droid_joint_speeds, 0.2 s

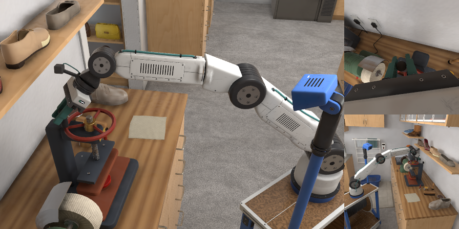R joints -57 43 40 16 55 158, 683 747 363, 18 69 -70, 97 -26 0, 22. Camera -212 963 1024, 65 -46 -61, -58 -81 0

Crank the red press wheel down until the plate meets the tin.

[0.31, -0.20, 0.35, 0.27, -0.05, -0.41, 0.83]
